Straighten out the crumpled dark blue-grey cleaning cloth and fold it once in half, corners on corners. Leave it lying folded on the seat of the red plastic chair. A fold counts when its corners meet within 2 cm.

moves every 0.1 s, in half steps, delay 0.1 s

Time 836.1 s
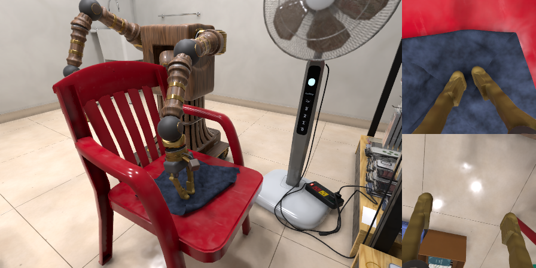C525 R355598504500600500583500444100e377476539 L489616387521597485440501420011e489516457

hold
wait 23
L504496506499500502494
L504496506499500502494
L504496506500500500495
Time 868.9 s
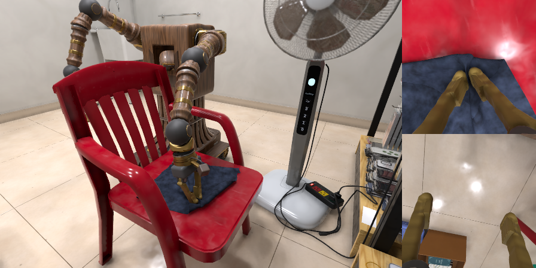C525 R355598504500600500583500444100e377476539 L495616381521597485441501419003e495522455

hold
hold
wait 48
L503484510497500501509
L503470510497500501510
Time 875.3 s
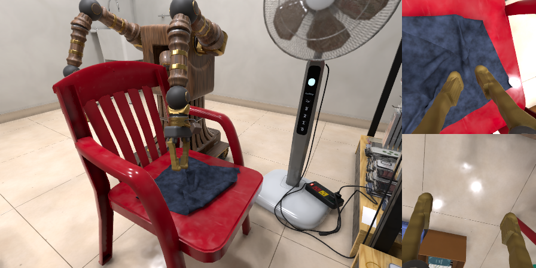C525 R355598504500600500583500444100e377476539 L483597396502592460446468423020e487483463

hold
hold
L519522479513504490500
L535544456525510480500
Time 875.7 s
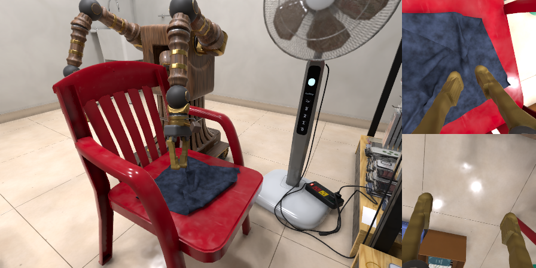C525 R355598504500600500583500444100e377476539 L482597397501591460446467423020e487482463

L549562442533512472500e511642457
L552564439535514471500
L547558452530512473500
L537556465523508479500
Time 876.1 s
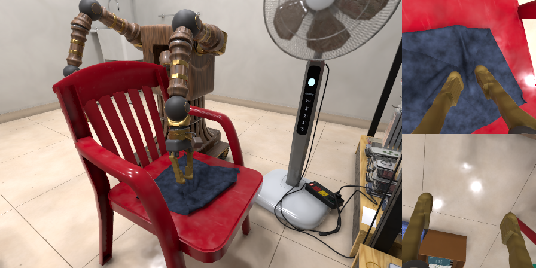C525 R355597504500600500583500444100e377476539 L488605389511596473439485422020e489497458

L526550482514506486500
L515548495507502492512
L508536501
L504522506
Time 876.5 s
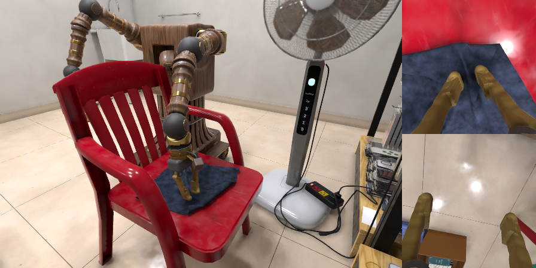C525 R355598504500600500583500444100e377476539 L492614383519597484435500424021e493516456

hold
L503508510499500502514
hold
hold
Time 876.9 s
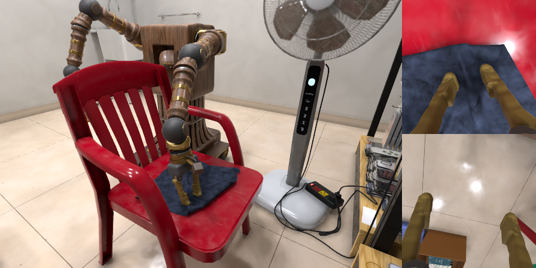C525 R355597505500600500583500444100e377476539 L492616383520597484435501424040e493520456

L506508513500500500500
L506508513500500500513
hold
hold
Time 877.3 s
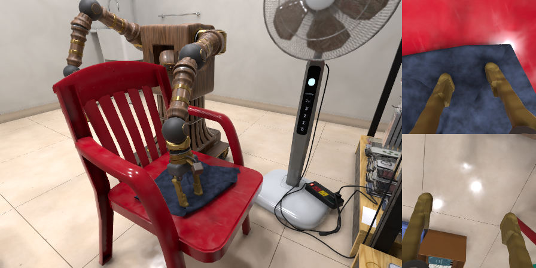C525 R355598505500600500583500444100e377476539 L492616383520597484435501424055e493520456

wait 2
L505494510
L505472510500500500496
L499450514496498505500
L487432521488496508490
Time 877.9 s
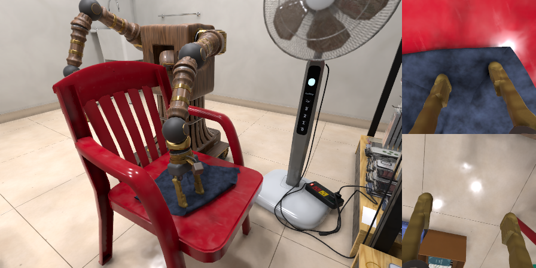C525 R355598504500600500583500444100e377476539 L492615383520597484435501424058e493518456

L478430534481494516490
L468434548472490521486
L464436559467488528500
L459436566464488531500
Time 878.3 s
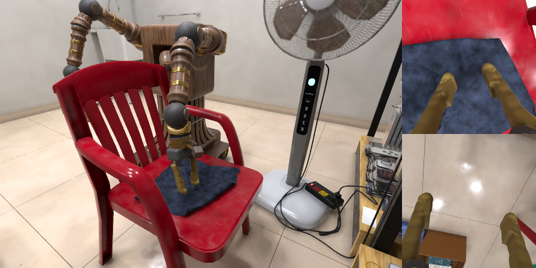C525 R355598504500600500583500444100e377476539 L489606387514596476438490422034e490500457

L467446558471490525500
L480464539481494516500
L492482520491496507500
hold
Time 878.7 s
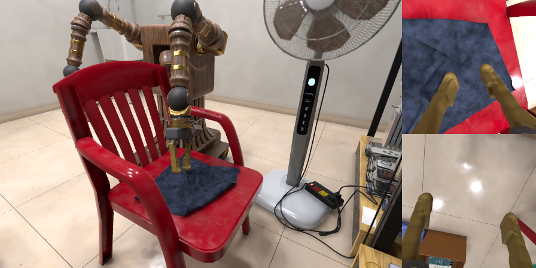C525 R355598504500600500583500444100e377476539 L484597395502592461445469423034e488483462

hold
hold
L506500502499496502497
L525504501496474509500
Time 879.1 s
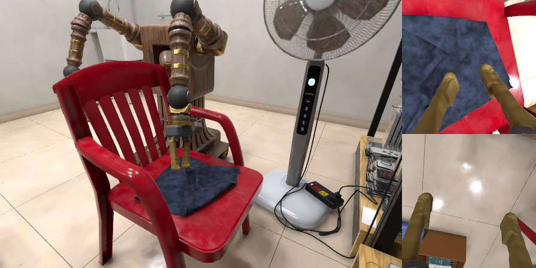C525 R355598504500600500583500444100e377476539 L483597396502591460446467423034e488482463

L548512499493450519496
L567518499490430526500
L574520499488422530497
L580520499488418532500
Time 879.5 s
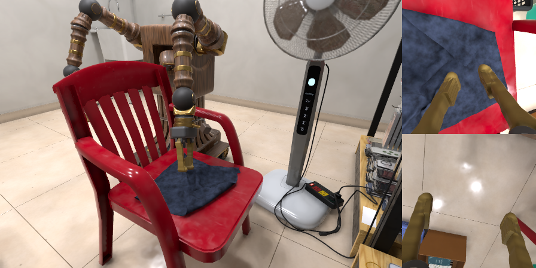C525 R355598504500600500583500444100e377476539 L489598396503590457465461415029e490483462

L575520500488420530500
L558514501491440522500
hold
hold
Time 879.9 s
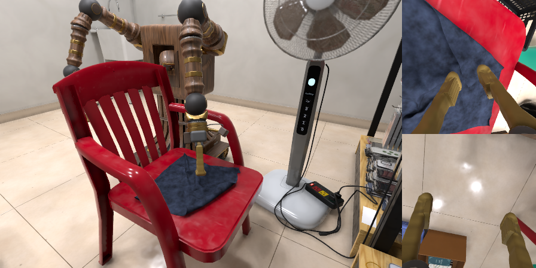C525 R355598504500600500583500444100e377476539 L500602395507589454509454412026e494485459

hold
L504498501
hold
L504500501498500499500
L514510501486500497500
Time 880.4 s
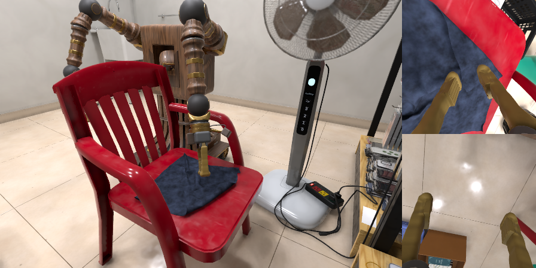C525 R355598504500600500583500444100e377476539 L501602396508588454516453413026e495486459

L527522502474500496500e504546484
L539532505464500494500e513558479
L543536504460500493500e515568478
L537534504464500492500
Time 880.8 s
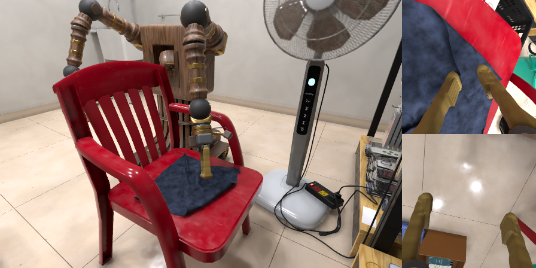C525 R355598504500600500583500444100e377476539 L504605395510583445515444418026e497489457

L532534502470500495500
L520528497
L514524493490500498500
L509514488
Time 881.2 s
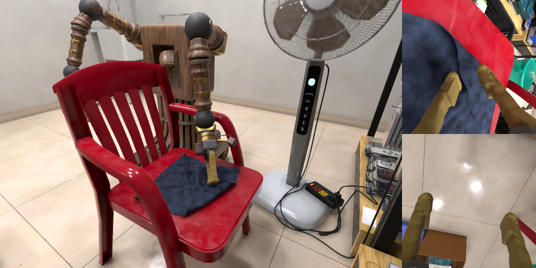C525 R355598504500600500583500444100e377476539 L509611395512572432513431429026e499497455

L507506483
L505502481
L506500479
L507498477500500500503
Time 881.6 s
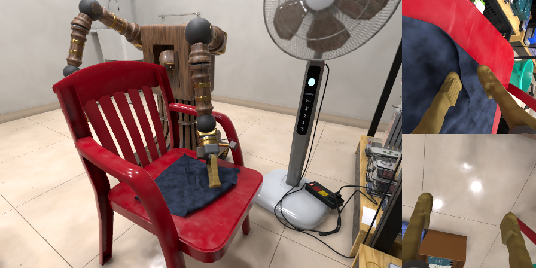C525 R355597504500600500583500444100e377476539 L510613393512571431513429430026e500500454

L507498477500500500503
L506498485500500500503
hold
hold
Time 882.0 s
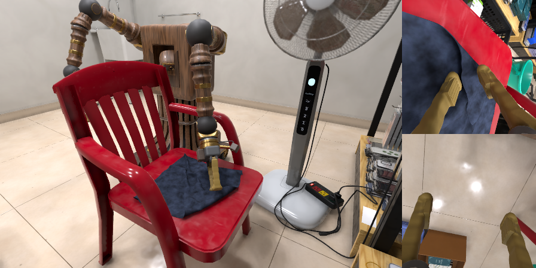C525 R355598504500600500583500444100e377476539 L511613389512571431513430430026e500501454

L502500501
hold
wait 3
L506498500
L509496499
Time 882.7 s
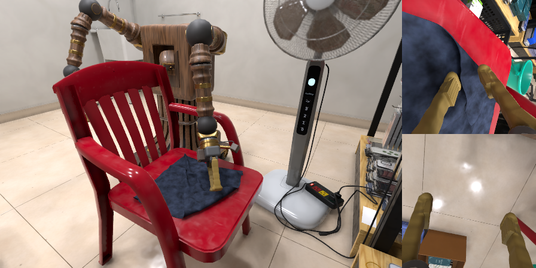C525 R355598504500600500583500444100e377476539 L511612389512571431513430430028e500501454

L511496494
L513496488
L512496481
L511496478
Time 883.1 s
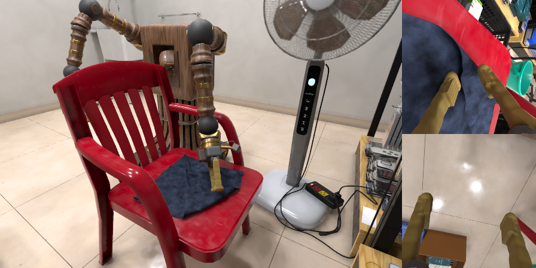C525 R355598504500600500583500444100e377476539 L512612388512571431513430430029e501501454

hold
hold
hold
L503498499
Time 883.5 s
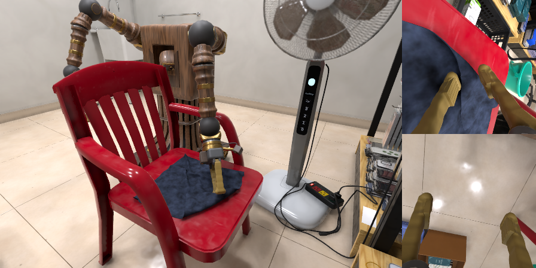C525 R355598504500600500583500444100e377476539 L513612385512571431513430430029e502502453

hold
L502498501
L502496501
L501494496
L504490489
L505486483
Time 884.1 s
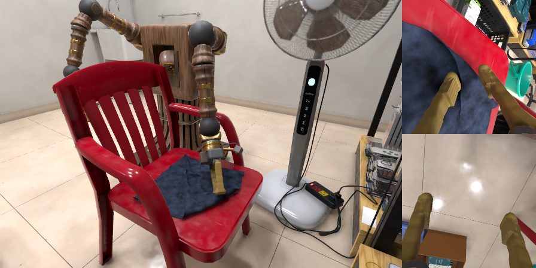C525 R355598504500600500583500444100e377476539 L513612385512571431513430430029e502502453

L505486481500500500504
L506486479
L506488479500500500507
L506490474
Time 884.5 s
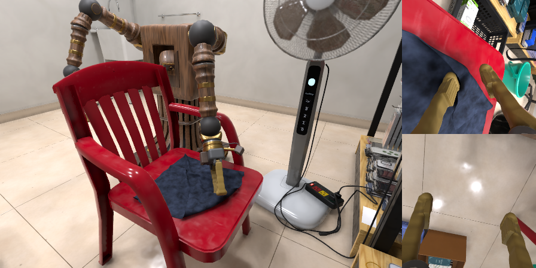C525 R355598504500600500583500444100e377476539 L513610382512571431513430430033e503502453

L506490474498500499505
L507490472
L508490475
L507492483
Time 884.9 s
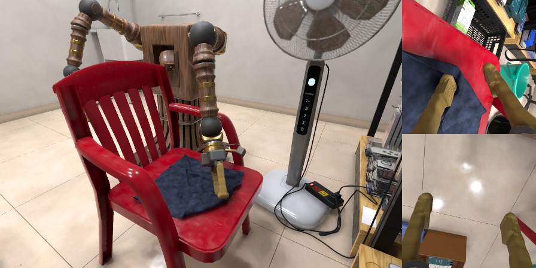C525 R355598504500600500583500444100e377476539 L514609377512571430513429430042e503503453

hold
hold
L504498501
hold
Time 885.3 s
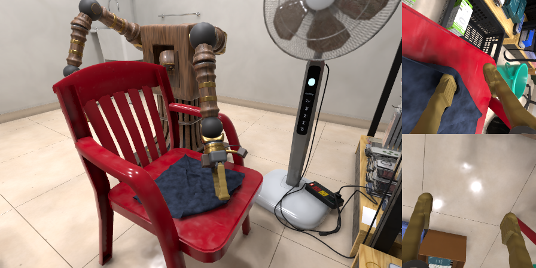C525 R355598504500600500583500444100e377476539 L514609375512571430513429431042e503503453

hold
L500496515
L500496528
L496496533502508501500
L495496530503518499497
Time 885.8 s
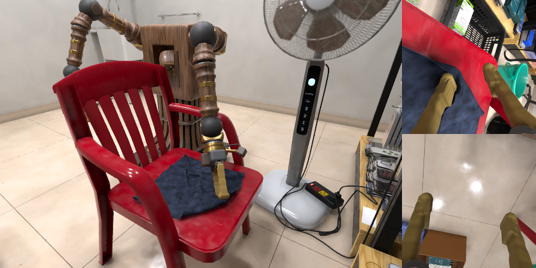C525 R355598504500600500583500444100e377476539 L514609377512571430513429431042e503503453

L492500525504530500500
L487502523506538500500
L484502518506542500500e576508493
L484504518506544500500
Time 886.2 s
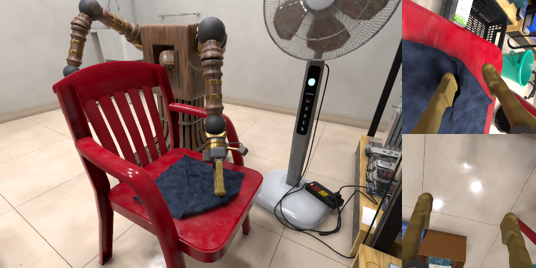C525 R355598504500600500583500444100e377476539 L512609381502573431501431428039e510500453

L485502516506546500500
L485502516506546500497
L485502516506546500500
L486502514506544500500
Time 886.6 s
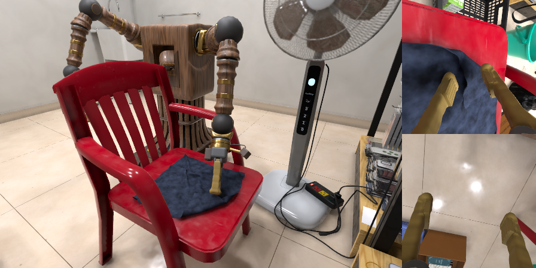C525 R355598504500600500583500444100e377476539 L510610383486575435483434427036e523499453

L492500510504532500500
hold
hold
hold
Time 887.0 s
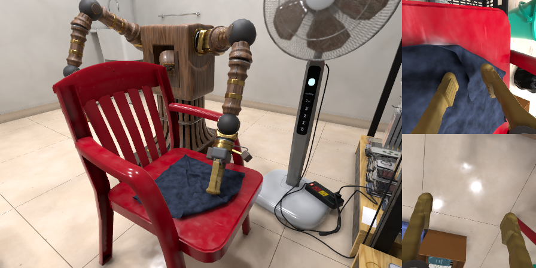C525 R355598504500600500583500444100e377476539 L508611384476577441471436429036e534501454

hold
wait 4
L499496504
hold
hold
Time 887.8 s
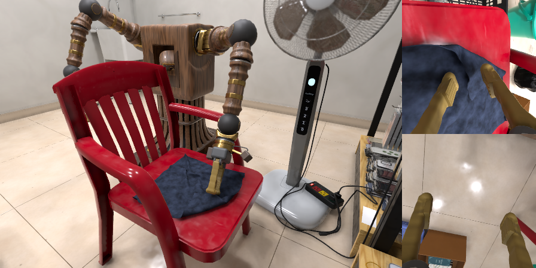C525 R355598504500600500583500444100e377476539 L508611384475577441471436429036e535502454

L501496503
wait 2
L496500494
L491504486
L487506480
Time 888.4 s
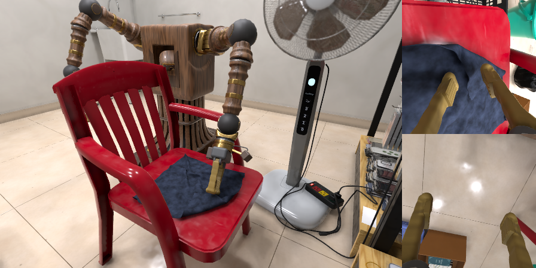C525 R355598504500600500583500444100e377476539 L508611384475577441471436429036e535502454

L485504477
L484500474
L486498475
L490496483
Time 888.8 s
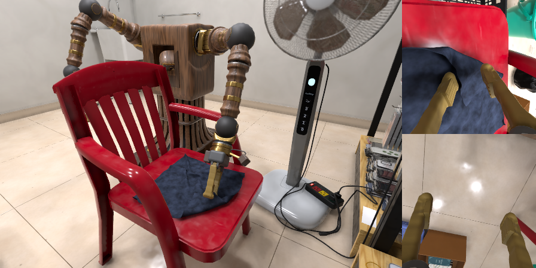C525 R355598504500600500583500444100e377476539 L506612380475577441471436429036e533505453

L495496491
hold
L499496502500500500488
hold
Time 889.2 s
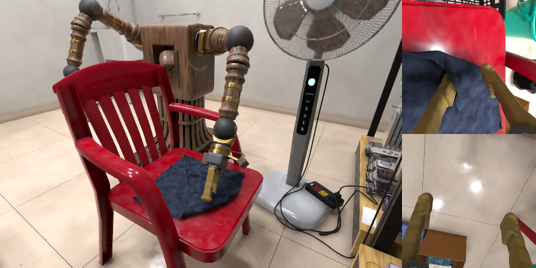C525 R355598504500600500583500444100e377476539 L504612378475577441471436429036e533506453

hold
hold
L501496503500500500488
L500498504
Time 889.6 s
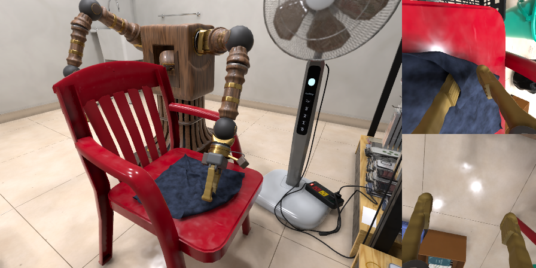C525 R355598504500600500583500444100e377476539 L504612378475577441471436429024e533506453

L500500504500502500486
L502502507
L503502510
hold
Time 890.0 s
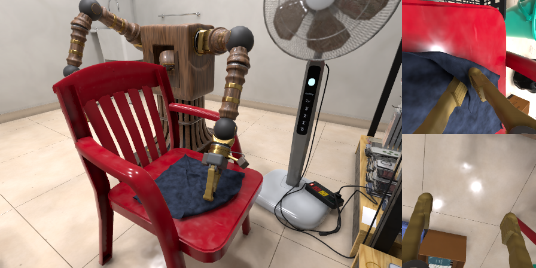C525 R355598504500600500583500444100e377476539 L505612378475577441471436429001e533507453

hold
L500498504
L500496504
L500486500
L500476496
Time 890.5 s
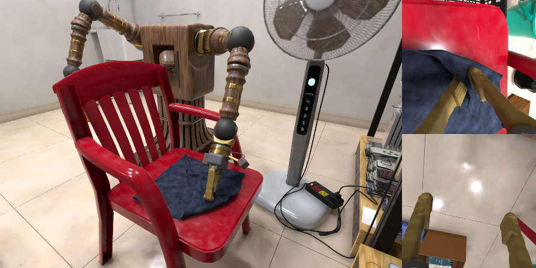C525 R355598504500600500583500444100e377476539 L505613379475577441470436429001e533507453

L499466491
L501466492
L500472496
hold
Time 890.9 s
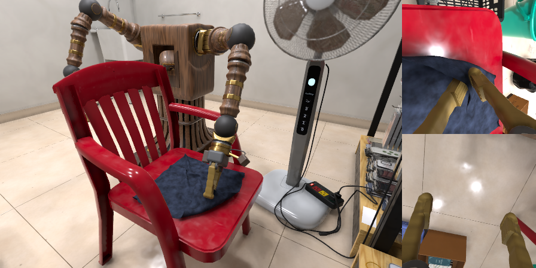C525 R355598504500600500583500444100e377476539 L505609377475577441470436429001e534504453

hold
hold
hold
hold
hold
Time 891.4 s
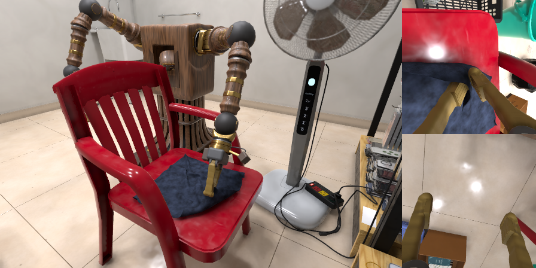C525 R355598504500600500583500444100e377476539 L505607377475577441470436429001e534503454

hold
hold
hold
hold
hold
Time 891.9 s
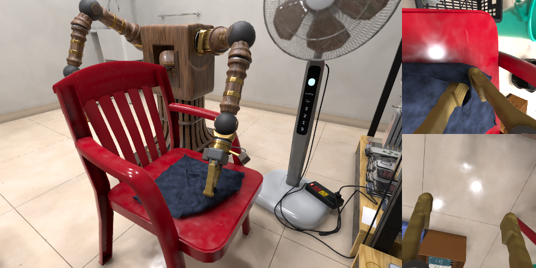C525 R355598504500600500583500444100e377476539 L505607377475577441470436429001e534503454

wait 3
L502488501503488508500
L504480500509476516500
L504474500515466523500
L506472500518464524500
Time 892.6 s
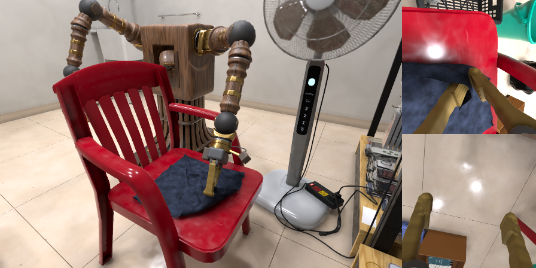C525 R355598504500600500583500444100e377476539 L505606376475577441476436427001e534502454

L505470498518462524500
L505470498518462526500
L505470498518462526500
L507470498518462526500
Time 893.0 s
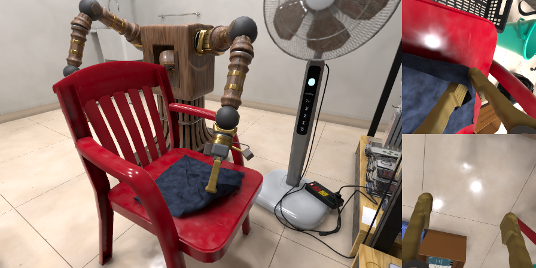C525 R355598504500600500583500444100e377476539 L506602376476579444500442418001e536499454

L508470497518462526500
L510472497520462525500
L510476497520462525500
L510480495518462526500
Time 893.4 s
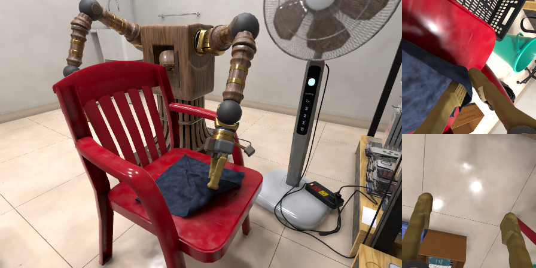C525 R355598504500600500583500444100e377476539 L507598375476581447525453416001e537497455

L510484495518462526500
L512486496518462526500
L512490496518462526500
L515492495518462526500
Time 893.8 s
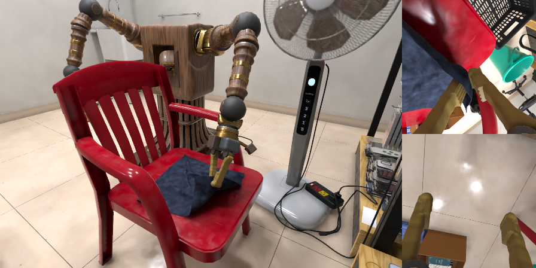C525 R355598504500600500583500444100e377476539 L508596374475583450548466419001e538496456

L516496493518462526500
L516500493518462526500
L516502493518462526500
L517506494518462524500
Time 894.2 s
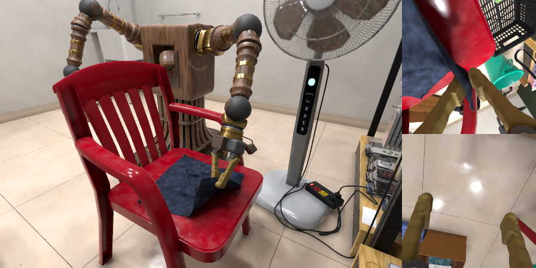C525 R355598504500600500583500444100e377476539 L510596372473584453568482429001e539498456

L519508495518462526500
L518508492518462526500
L520508493518462526500
L518508492518464524500
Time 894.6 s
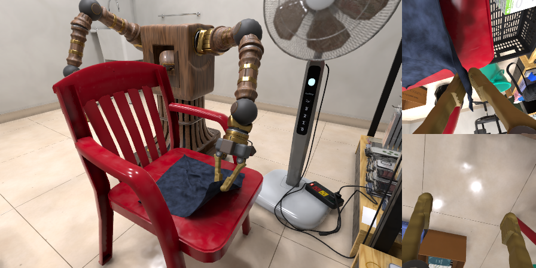C525 R355598504500600500583500444100e377476539 L513597371470585456583500444001e540502455

L514504497512474518500
hold
hold
L503496503
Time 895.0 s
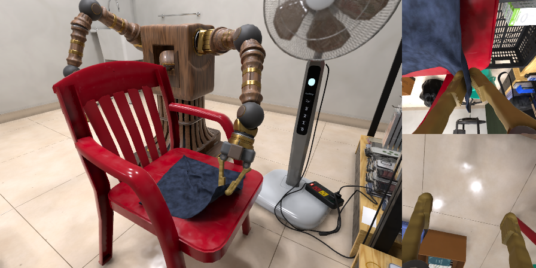C525 R355598504500600500583500444100e377476539 L515599370468585458590513458001e540505455

hold
hold
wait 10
L503514497497500501500
L506530491494502500500
